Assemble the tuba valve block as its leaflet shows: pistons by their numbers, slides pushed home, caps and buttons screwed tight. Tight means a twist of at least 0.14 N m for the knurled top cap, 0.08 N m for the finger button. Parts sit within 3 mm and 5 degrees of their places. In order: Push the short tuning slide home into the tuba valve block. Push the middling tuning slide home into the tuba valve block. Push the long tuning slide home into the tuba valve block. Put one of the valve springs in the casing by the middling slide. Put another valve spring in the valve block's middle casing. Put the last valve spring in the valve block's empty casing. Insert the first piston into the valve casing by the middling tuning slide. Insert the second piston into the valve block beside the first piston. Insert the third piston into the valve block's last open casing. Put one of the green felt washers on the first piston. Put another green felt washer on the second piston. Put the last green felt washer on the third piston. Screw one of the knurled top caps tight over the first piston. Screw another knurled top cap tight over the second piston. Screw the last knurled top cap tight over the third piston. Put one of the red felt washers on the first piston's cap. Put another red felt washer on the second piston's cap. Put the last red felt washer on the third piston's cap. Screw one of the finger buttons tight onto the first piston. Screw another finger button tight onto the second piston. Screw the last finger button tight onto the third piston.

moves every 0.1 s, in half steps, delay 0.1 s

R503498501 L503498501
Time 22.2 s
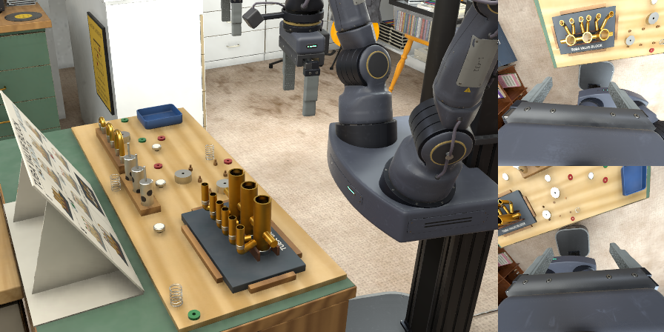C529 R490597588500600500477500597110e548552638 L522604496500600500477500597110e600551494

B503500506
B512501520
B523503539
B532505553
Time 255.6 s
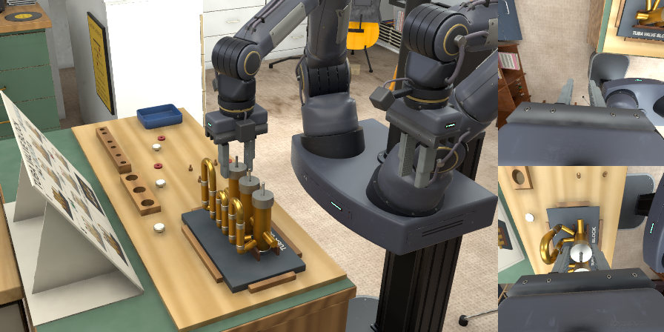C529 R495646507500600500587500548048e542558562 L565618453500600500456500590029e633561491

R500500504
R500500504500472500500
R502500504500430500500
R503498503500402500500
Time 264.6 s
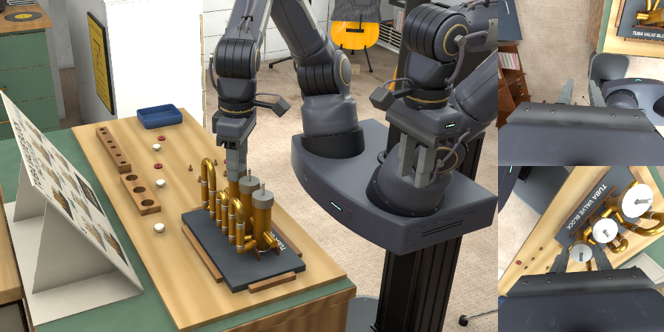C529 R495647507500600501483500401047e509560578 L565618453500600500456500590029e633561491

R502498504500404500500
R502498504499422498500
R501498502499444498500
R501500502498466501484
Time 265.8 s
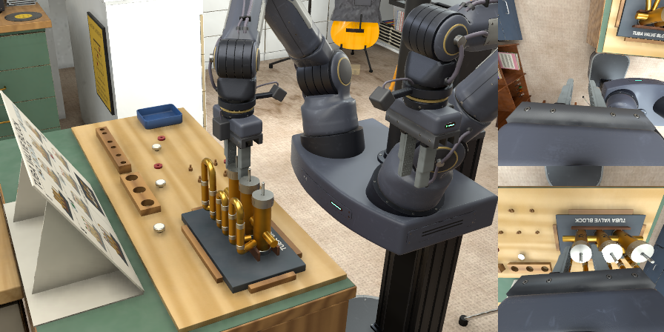C529 R495647507500600500549500413038e504562580 L565618453500600500456500590029e633561491

R501500502500600500504
R501500502500610500500
R501500502500612500500
R501500502500610500500
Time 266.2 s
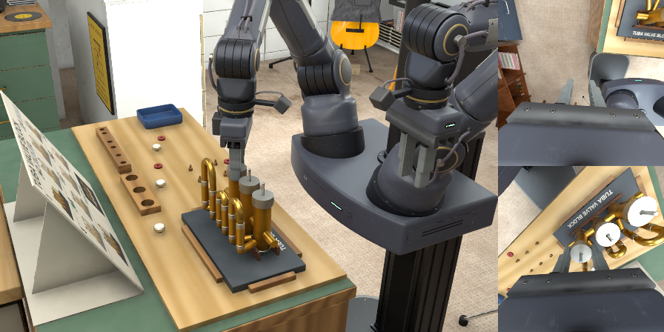C529 R495647507500600500479500402038e508560579 L565618453500600500456500590029e633561491

R501500502500614500500
R502500504500612500500
R502500504500612500500
R502500504500610500500e535492484
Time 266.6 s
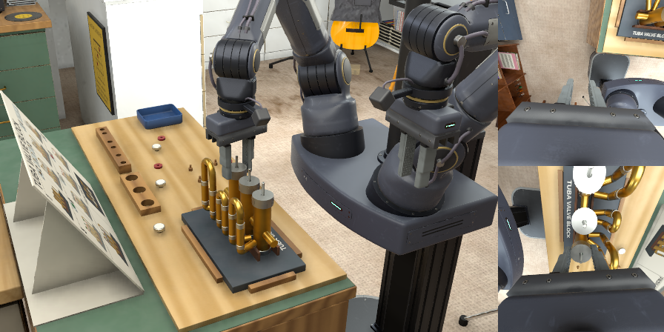C529 R495647506500600500414500449038e514558577 L565618452500600500456500590029e633561491

R502500504500610500500
R502500504500612500500
R502500504500612500500
R502500504502610499500
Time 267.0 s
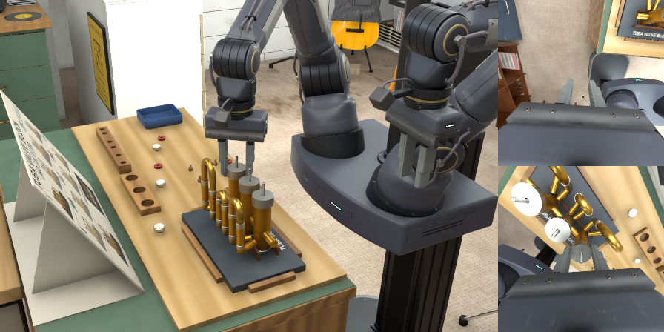C529 R495647506500600500404500526038e520557574 L565618452500600500456500590029e633561491

R502500504502612499500
R503500503500612500500
R503500503500612500500
R503500503500612500500
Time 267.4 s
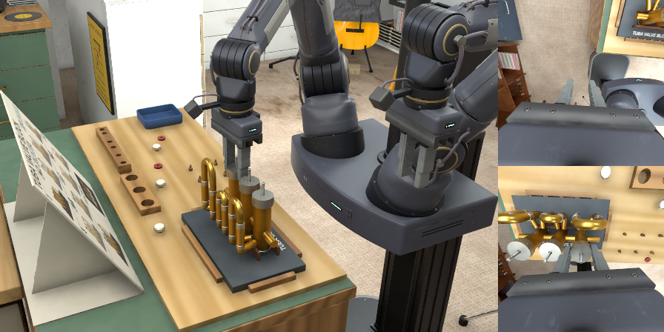C529 R495647507500600500453500589038e527556571 L564618453500600500456500590029e633561491

R503500503500612500500e540502478
R503500503500612500500
R503500503500610500500
R503500503500610500500
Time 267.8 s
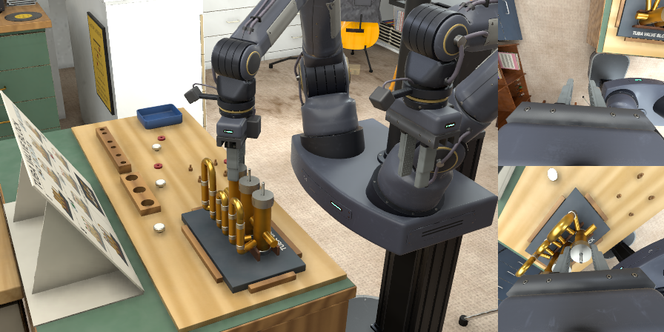C529 R495647507500600500532500595038e534556567 L565618453500600500456500590029e633561491

R503500503500606500500
R503500501500590500500
R503500501500554500500
R503500501500520500500
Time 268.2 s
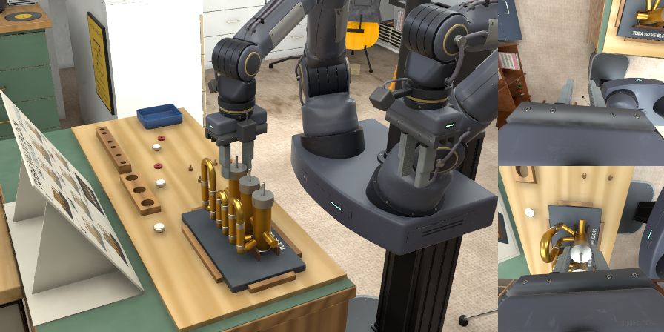C529 R495647507500600500585500552038e541558563 L565618453500600500456500590029e633561491

hold
hold
R503500501499498498510
R503500501499498498508
hold
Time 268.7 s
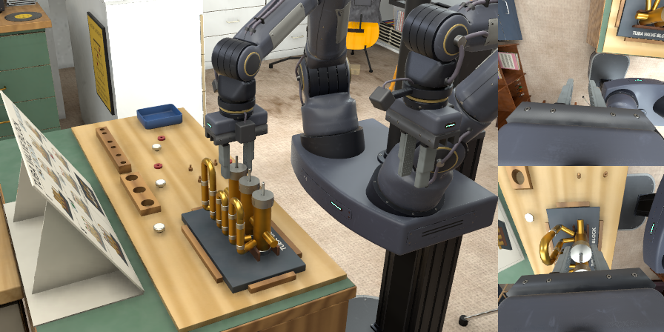C529 R495647507500600500587500549038e542558562 L565618453500600500456500590029e633561491

hold
R501498502500490500500
R501498502500454500500
R500498504500416500500
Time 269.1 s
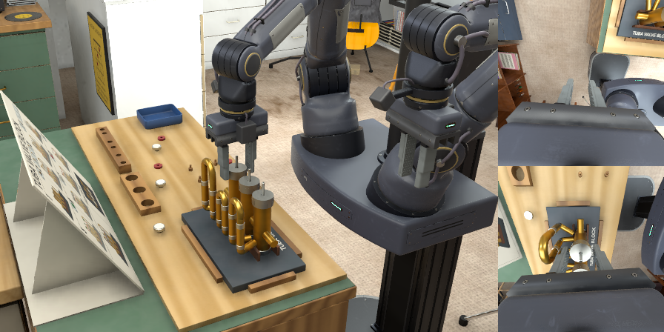C529 R495647506500600500584500555046e541558562 L565618452500600500456500590029e633561491

R500498504498396501500
R501498502500390500500
R501498502500388500500
R501500502500388500500e470498516
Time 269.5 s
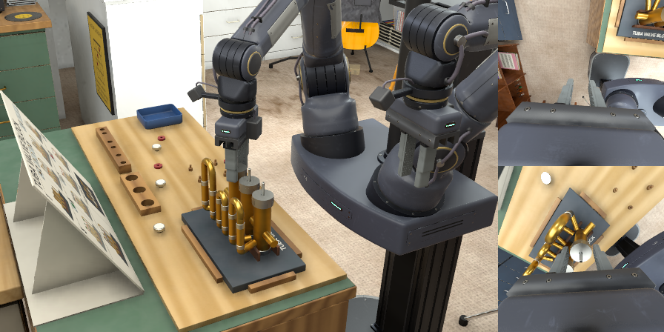C529 R495647507500600500525500597046e535556566 L565618453500600500456500590029e633561491

R502500504500388500500
R502498504500390500500
R499498503500390500500
R499498503500390500500
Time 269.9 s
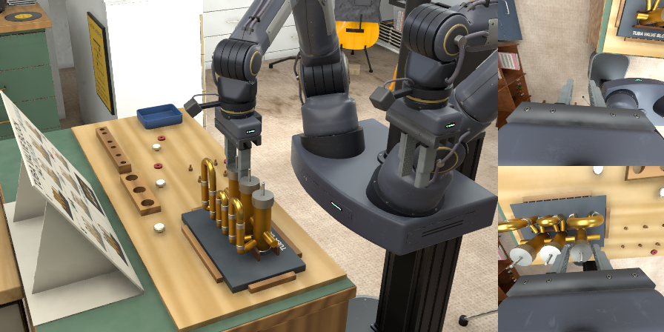C529 R495647507500600500447500584046e528556570 L565618453500600500456500590029e633561491

R501500502500390500500
R502498504500390500500
R502498504500392500500
R502498504500390500500
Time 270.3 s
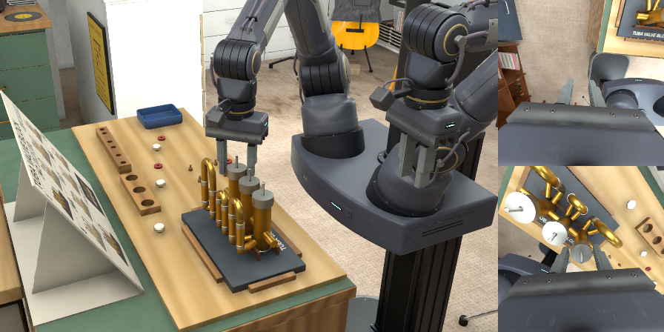C529 R495647507500600500402500521046e521557573 L565618452500600500456500590029e633561491

R502500504500388500500e476506511
R501498502500390500500
R501498502500390500500
R501498502500392500500
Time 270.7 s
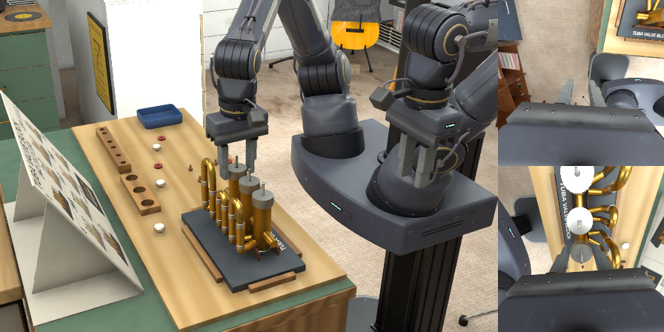C529 R495647507500600500417500444046e515558576 L565618452500600500456500590029e633561491

R502500504500390500500
R502500504500388500500
R500500504500390500500
R501498502500392500500
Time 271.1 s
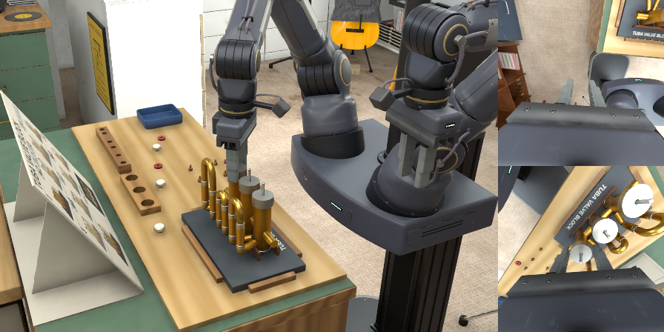C529 R495647507500600500483500401046e509560578 L565618453500600500456500590029e633561491

R501498502500406500500
R502498504500420500500
R502498504499444498500
R502498504499468498485
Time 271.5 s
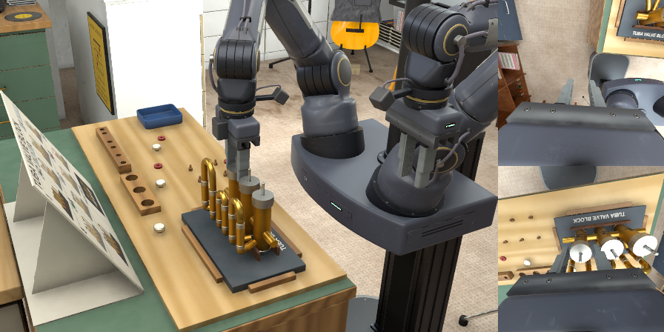C529 R495647507500600500545501411046e504563580 L565618452500600500456500590029e633561491

R501500502500486500500
R501500502
hold
hold
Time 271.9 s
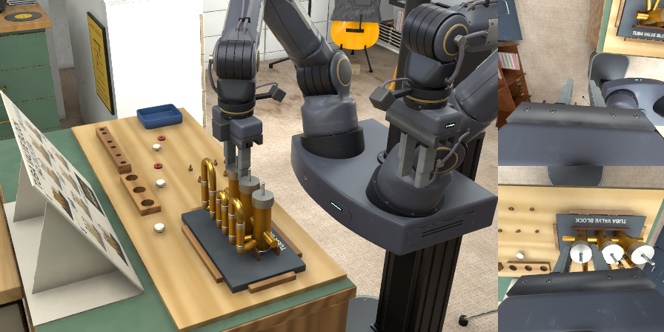C529 R495647507500600501554501416038e503563580 L565618453500600500456500590029e633561491

hold
R501498502498508501500
R501498502498542501500
R501498502498578501500e525486493
R501498502498600501500
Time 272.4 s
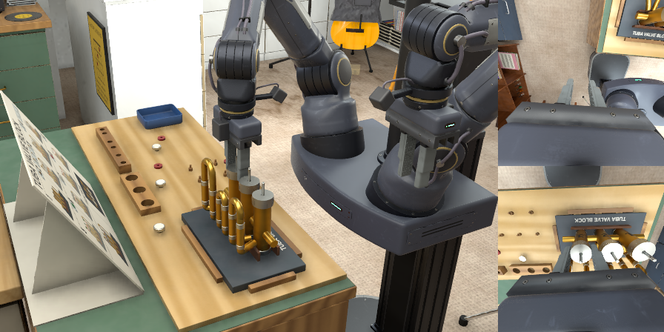C529 R495647507500600501543500410038e503563580 L565618453500600500456500590029e633561491

R501498502498608501500
R501498502498610501500
R501498502500614500500
R501498502500612500500
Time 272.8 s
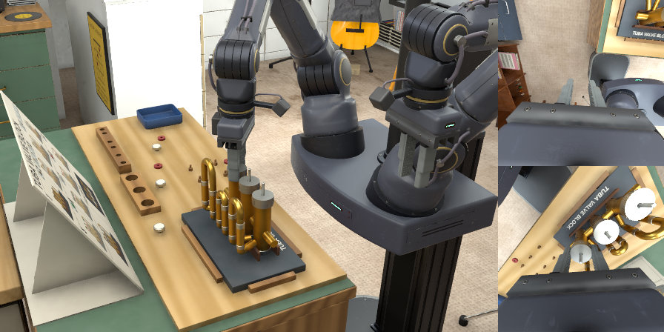C529 R495647507500600500468500405038e509560578 L565618453500600500456500590029e633561491

R502498504501612502500
R502498504501612502500
R502498504500612500500
R502498504500612500500
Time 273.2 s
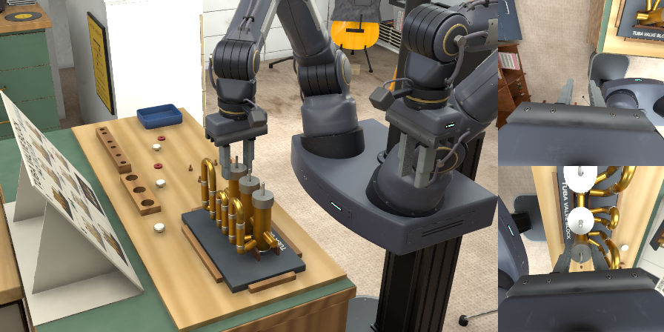C529 R495647507500600500409500458038e515558576 L565618452500600500456500590029e633561491

R502500504500614500500e537492484
R502500504500612500500
R502500504500614500500
R502500504500614500500
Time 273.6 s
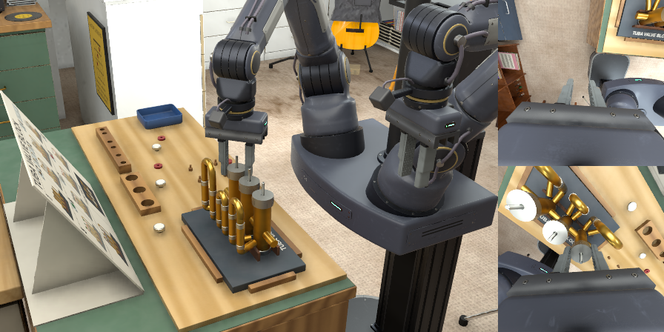C529 R495647507500600500407500537038e522556573 L565618453500600500456500590029e633561491

R502500504500614500500
R503500503500612500500
R503500503500612500500
R503500503500614500500
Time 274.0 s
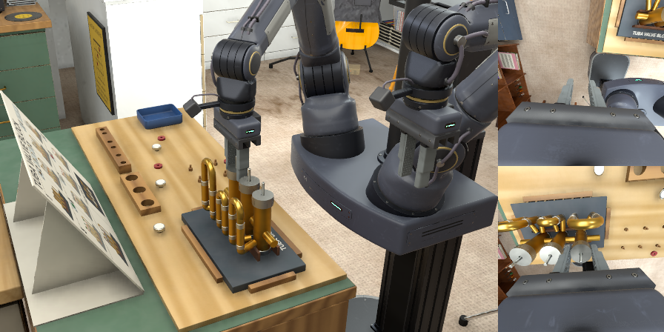C529 R495647507500600500463500593038e528556570 L565618453500600500456500590029e633561491

R503500503500612500500
R503500503500612500500e539508474
R503500503500608500500
R503500503500592500500
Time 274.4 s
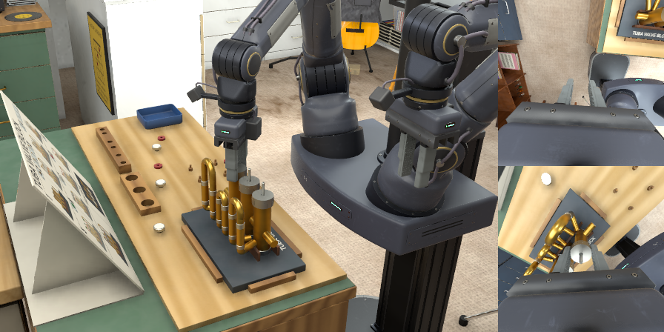C529 R495647507500600500543500590038e536557566 L565618453500600500456500590029e633561491

R503500501499574498500
R503500501499556498500
R502500504500540500500
R500498504500524500500
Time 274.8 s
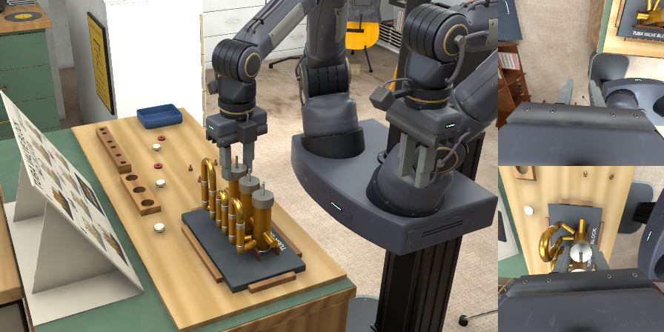C529 R495647506500600500583500555039e541558562 L565618452500600500456500590029e633561491

R500498504500510500500
hold
hold
R500498504500502500510
R500498504500502500507
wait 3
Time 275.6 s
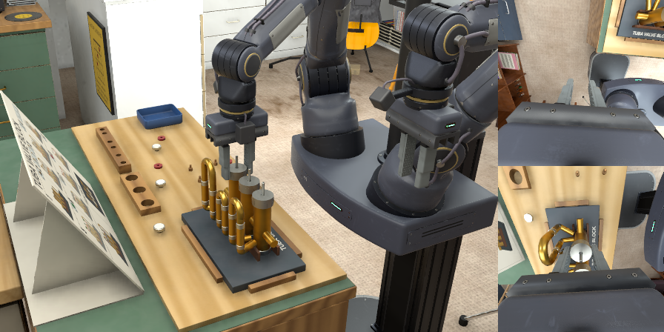C529 R495647506500600500588500547039e541558562 L565618452500600500456500590029e633561491

hold
R502494504
R501478502
R500458504
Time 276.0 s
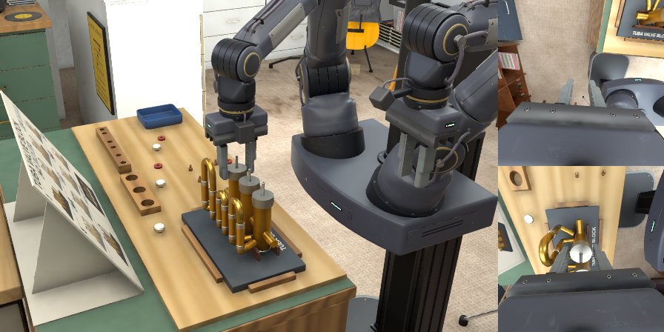C529 R495647507500600500589500546046e542558562 L565618453500600500456500590029e633561491

R494436511500496500500
R486428522500492500500
R474444536500488500500
R465472549500484500486
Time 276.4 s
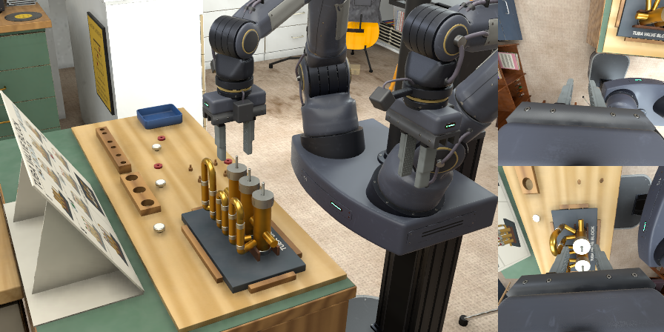C529 R493635509500600500587500549046e541555567 L565618453500600500456500590029e633561491

R452504565500478500500
R443528578500474500500
R440544582500474500500e468494525
R441550579501474502500
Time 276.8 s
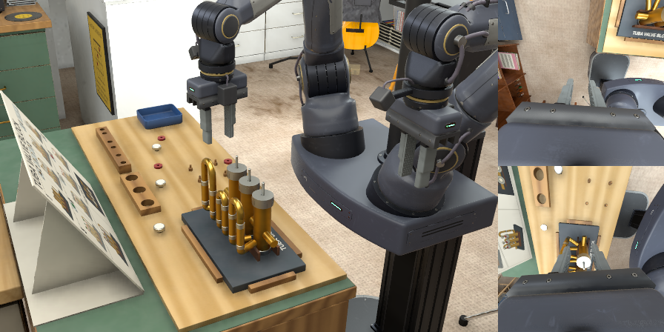C529 R484635521500600500579500561033e536553575 L565618453500600500456500590029e633561491

R443554578501474502500
R443552578500474500500
R442552576500474500500
R444552575500474500500
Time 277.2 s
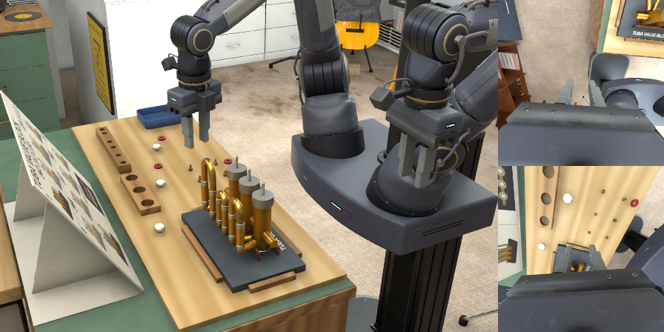C529 R471646537500600500566500575032e527553579 L565618453500600500456500590029e633561491

R444552575501476502500
R443554578501476502500
R442554576500474500500
R443554578500474500500
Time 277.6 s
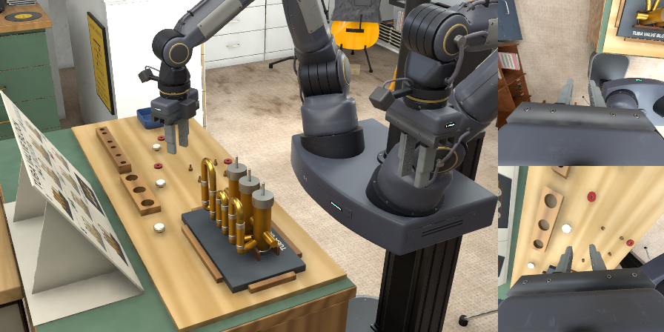C529 R459657552500600500551500586032e517555582 L565618453500600500456500590029e633561491

R448552569500476500500
R456548559500480500500
R470540542498486501500
R483528525499492503500
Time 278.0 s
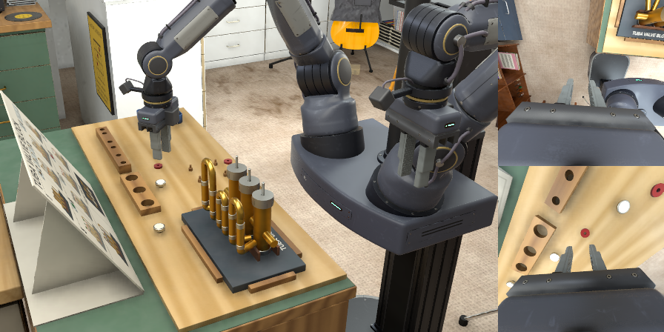C529 R448669567501600500536499593032e505560586 L564618453500600500456500590029e633561491

R494512511
hold
R503498501500500500500
hold
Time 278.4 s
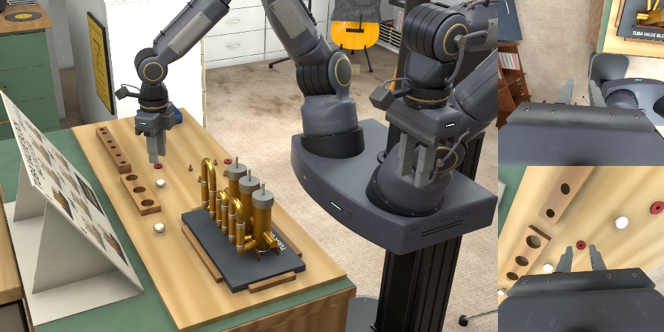C529 R446673570500600500532500595032e502562586 L565618453500600500456500590029e633561491

hold
R501502502
R498512501
R498522501
R499524503
R502518504
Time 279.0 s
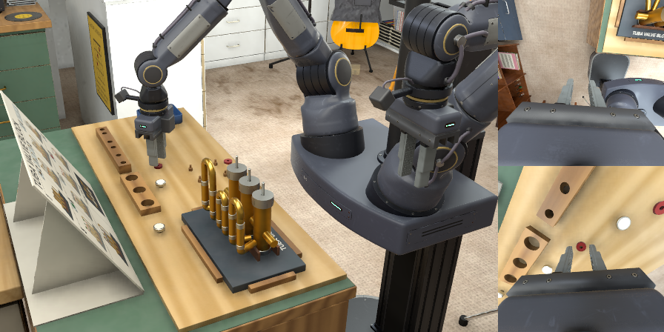C529 R445675570500600500532500595032e500563585 L565618453500600500456500590029e633561491

R501510502
hold
hold
R501498502501500502484
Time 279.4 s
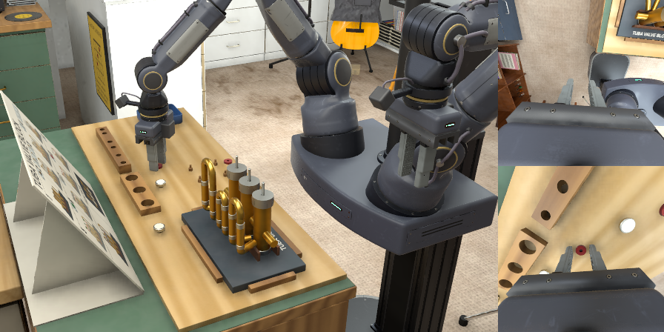C529 R445678570500600500532500595032e499564585 L565618453500600500456500590029e633561491

hold
hold
hold
hold
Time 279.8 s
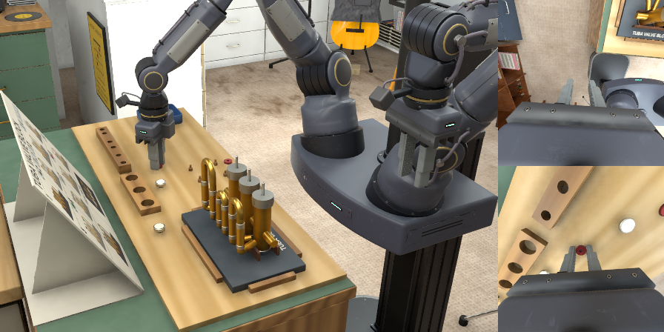C529 R445678570500600501532500595020e499564585 L565618453500600500456500590029e633561491

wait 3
R508480494500498500500
R514462483500494500500
R529444461500490500500
R544440441499486498500
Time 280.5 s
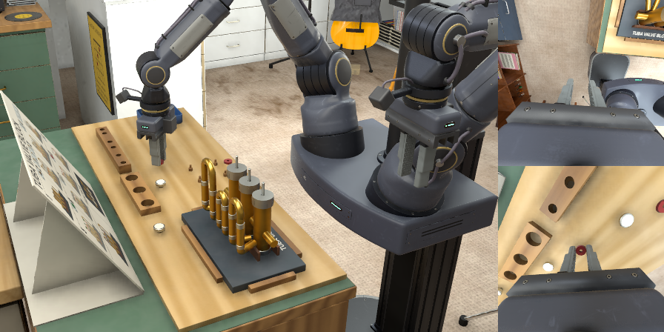C529 R447673567499600501530500596020e502562585 L565618453500600500456500590029e633561491

R553434428499482498500
R556436425500480500500
R556438425500480500500
R555438423500480500500
